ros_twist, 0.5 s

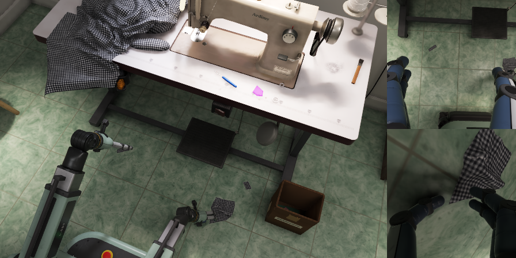R 561 -272 21, 28 -39 -88, 52 -71 48, 38, tips 0 -19 142, 12 36 147, -12 36 147. L 589 171 522, 47 0 -88, -1 -100 0, 126, tips 0 75 145, 12 -74 147, -12 -74 147. Camera 147 -354 1716, 45 18 -87, 38 -93 0

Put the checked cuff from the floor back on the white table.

right_twist: {linear: {x: 0.038, y: -0.013, z: 0.045}, angular: {x: 0.13, y: 0.23, z: 0.55}}
right_gripper: {position: 0.065}
right_thumb: {thumb_x: 0.000, thumb_y: -0.010, thumb_z: -0.001}
right_index: {index_x: 0.000, index_y: 0.002, index_z: 0.000}
right_middle: {middle_x: 0.000, middle_y: 0.000, middle_z: 0.000}
left_twist: {linear: {x: 0.000, y: 0.000, z: 0.000}, angular: {x: 0.00, y: 0.00, z: 0.00}}
left_gripper: {position: 0.126}
left_thumb: {thumb_x: 0.000, thumb_y: 0.000, thumb_z: 0.000}
left_index: {index_x: 0.000, index_y: 0.000, index_z: 0.000}
left_middle: {middle_x: 0.000, middle_y: 0.000, middle_z: 0.000}
